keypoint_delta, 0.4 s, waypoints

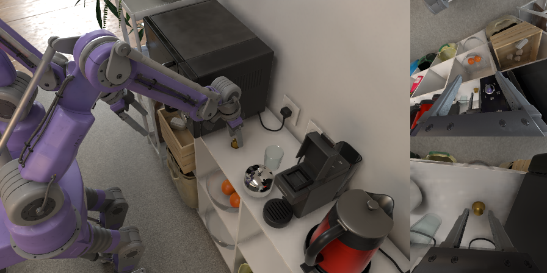R 88 871 746, 18 98 9, -46 0 89, 45. L -215 779 743, 46 88 6, -13 0 99, 80. Camera 1613, -2 75 66, 100 2 0

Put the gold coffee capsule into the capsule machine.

R501507500498501505502501497 L500500500500500496499500504
